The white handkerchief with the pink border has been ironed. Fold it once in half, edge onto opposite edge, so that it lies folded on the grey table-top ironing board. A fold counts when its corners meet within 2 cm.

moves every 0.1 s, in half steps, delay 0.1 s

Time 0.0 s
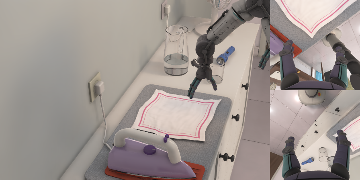C533 R616682572500600500408500460083t500450596i508549597m492549597e664611567 L548688537500600500592500540083t500550596i508451597m492451597e586606526

hold
R500504500 L500504500
R500516500e500516500 L500516500e500516500
R500530500e502532499 L500530500e502532499
R500542500e500542500 L500542500e500542500
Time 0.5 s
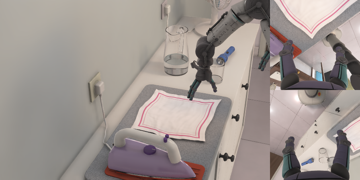C533 R616684572500600500408500460083t500450596i508549597m492549597e664613567 L548690537500600500592500540083t500550596i508451597m492451597e585607526

R500552500e497544502 L500552500e494546502
R502548499e498544501 L502548499e496544501
R502542499e500542500 L502542499e500542500
R500540500e500542500 L500540500e500542500
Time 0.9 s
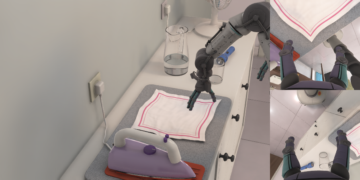C533 R616694572500600500408500460083t500450596i508549597m492549597e664623567 L548700537500600500592500540083t500550596i508451597m492451597e585617526

R500540500e500542500 L500540500e500542500
R500540500e500540500 L500540500e500542500
R500538500e500540500 L500538500e500540500
R500534500e502538499 L500534500e504538499
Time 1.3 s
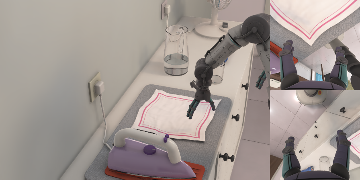C533 R616703572500600500408500460083t500450596i508549597m492549597e664632567 L548709537500600500592500540083t500550596i508451597m492451597e585626526

R502522499e506532498 L500522500e508532497
R502508499
L502500499
hold
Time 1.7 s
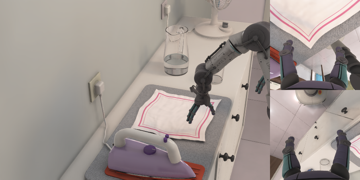C533 R616708572500600500408500460083t500450596i508549597m492549597e665638567 L548714537500600500592500540083t500550596i508451597m492451597e586632526

hold
hold
L503498508500496500500t500498500i500503500m500503500
L507496517500492500500t500494500i500506500m500506500
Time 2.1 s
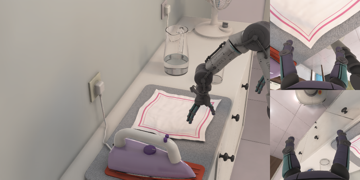C533 R616708572500600500408500460083t500450596i508549597m492549597e664638567 L548714537500600500592500540083t500550596i508451597m492451597e586632526

L516492533500484500500t500491500i500509500m500509500
L522490548500476500500t500489500i500510500m500510500
L526490560498470501500t500490500i500510500m500510500
L531492569500466500500t500492500i500511500m500511500
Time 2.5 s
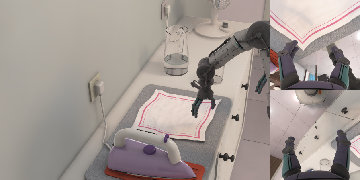C533 R616708572500600500408500460083t500450596i508549597m492549597e664638567 L551712546500600500585500553066t500539596i508461597m492461597e591633530

L533496573500466500500t500494500i500504500m500504500
L534500571500466500500t500495500i500504500m500504500e528520529
L534504571500464500500t500497500i500501500m500501500e516518523
L533508573500464503500t500494500i500510499m500510499e509520523
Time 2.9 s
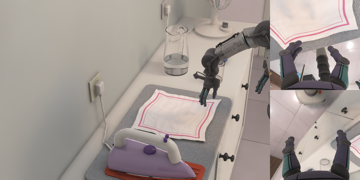C533 R616708572500600500408500460083t500450596i508549597m492549597e664638567 L558712560500600499571501571053t500533596i508468597m492468597e599638538

L532518571500464503500t500503500i500501500m500501500e503526525
L531526566500466500500t500501500i500501500m500501500e497530527
L526536556500476500500t500498500i500502500m500502500e489532525
L519544543500486500500t500481497i500515498m500515498e482530520
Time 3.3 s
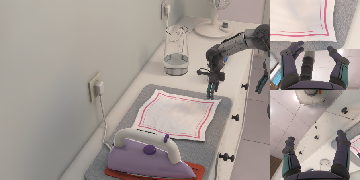C533 R616708572500600500408500460083t500450596i508549597m492549597e664638567 L564715575499600498550502587048t500532597i508472597m492472597e600643544

L510540525t500500499i500499500m500499500e482522513
L503528508t500503500e487512507
L501514502
hold
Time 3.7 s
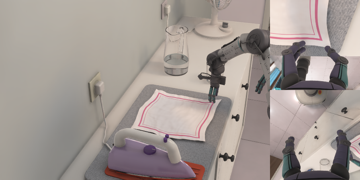C533 R616708572500600500408500460083t500450596i508549597m492549597e664638567 L567724581499600498544502590042t500528596i508474597m492474597e596648547

Lt500501500i500499500m500499500
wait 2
L498500501
L496502505
L496504508500502500500
L494504509500504500500
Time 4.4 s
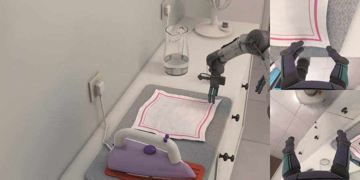C533 R616708572500600500408500460083t500450596i508549597m492549597e664638567 L567724582499600498544502590046t500529596i508472597m492472597e596649548

L496504508
L496504508500504500500
L497506507
L496508505503502500500
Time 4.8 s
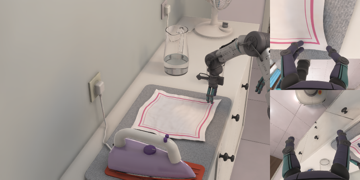C533 R616708572500600500408500460083t500450596i508549597m492549597e664638567 L566726584499600498547502588046t500529596i508472597m492472597e595651549

L500510503
L500510500500502500500
L500510500
L500510500
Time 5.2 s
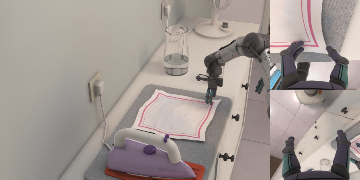C533 R616708572500600500408500460083t500450596i508549597m492549597e664638567 L565728585499600499548501588046t500529596i508472597m492472597e594653549

L500510500
L500510500
L502510499
L502508499
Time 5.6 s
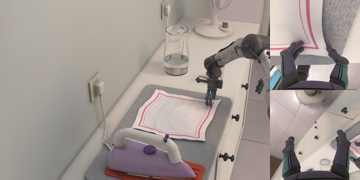C533 R616708572500600500408500460083t500450596i508549597m492549597e664638567 L565730585499600499548501588046t500529596i508472597m492472597e593654550

L500508500
L500510500
L500500500
hold
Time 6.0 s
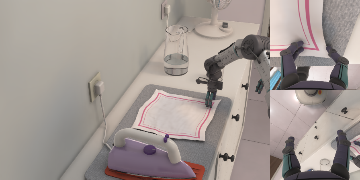C533 R616708572500600500408500460083t500450596i508549597m492549597e664638567 L565731585499600499548502588046t500529596i508472597m492472597e593655550

L500500500
hold
hold
hold
Lt500498500i500502500m500502500
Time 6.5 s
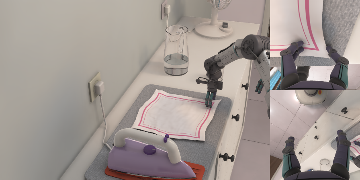C533 R616708572500600500408500460083t500450596i508549597m492549597e664638567 L565731585499600499548502588046t500529596i508472597m492472597e593655550

L500502500t500495500i500505500m500505500
L500506500
L500508500t500495500
Lt500495500i500505500m500505500
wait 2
Lt500495500
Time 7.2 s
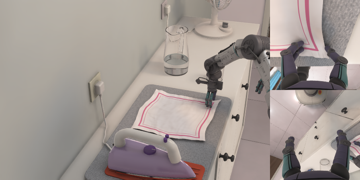C533 R616708572500600500408500460083t500450596i508549597m492549597e664638567 L565731585499600499548502588042t500526596i508472597m492472597e593655550

hold
Lt500495500i500501500m500501500
hold
Lt500495500
Lt500495500i500501500m500501500
Lt500495500
L499506498i500501500m500501500
hold
L499508498
Lt500495499
Li500503500m500504500
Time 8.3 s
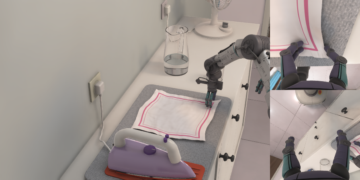C533 R616708572500600500408500460083t500450596i508549597m492549597e664638567 L565731585499600500548501588042t500525597i508472597m492472596e593655550

Lt500491498i500507500m500507500
Lt500488497i500510499m500510499
Li500510499m500510499
Lt500493498i500510499m500510499
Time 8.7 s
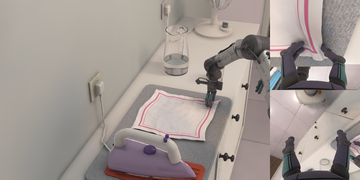C533 R616708572500600500408500460083t500450596i508549597m492549597e664638567 L565731584499600499548502588032t500517595i508474596m492473596e593655550

Lt500495499i500510499m500510499
Lt500496500i500509500m500509500
Lt500496500i500509500m500509500
hold
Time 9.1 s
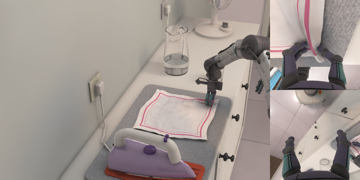C533 R616708572500600500408500460083t500450596i508549597m492549597e664638567 L565731584499600498548502588018t500509593i508480596m492480595e593655550

Lt500497499i500509499m500508499
Lt500497499m500508499
Lt500497499i500508499
Lm500506499
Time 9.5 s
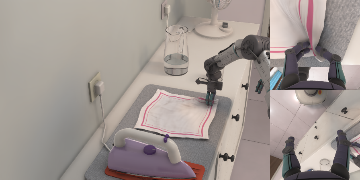C533 R616708572500600500408500460083t500450596i508549597m492549597e664638567 L565731584499600499548502588009t500506593i508485595m492485595e593655550

Lt500497500
Li500505500m500505500
hold
Lt500497499i500506499m500504499
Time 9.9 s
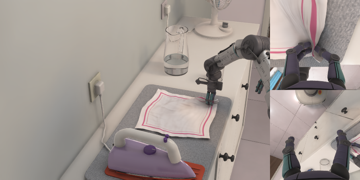C533 R616708572500600500408500460083t500450596i508549597m492549597e664638567 L565731585499600499548502588004t500504593i508487595m492489595e593655550

Li500507499m500504499
Lt500497499m500504499
hold
hold
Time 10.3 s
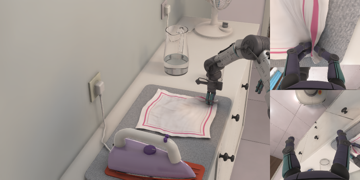C533 R616708572500600500408500460083t500450596i508549597m492549597e664638567 L565731585499600499548502588002t500503593i508488595m492490595e593655550

Lm500504499
L500500500t500497499
L501500502i500506499
Li500506499
L503498500m500504499
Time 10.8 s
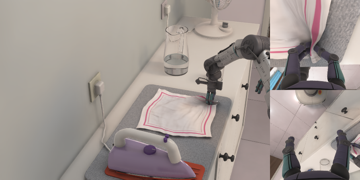C533 R616708572500600500408500460083t500450596i508549597m492549597e664638567 L565731585499600499548502588001t500503593i508489595m492491595e593655550

L502494499
L499488496t500496499
L496478488503498498500i500505498m500504499
L492462476513496493500m500505499
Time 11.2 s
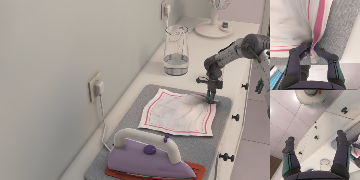C533 R616708572500600500408500460083t500450596i508549597m492549597e664638567 L565729584499600499548501588000t500503593i508491596m492491595e593654550

L489450464521494492500t500495498i500506498
L485444449526492488500
L480448435529490486500m500506498
L478460425531490485500
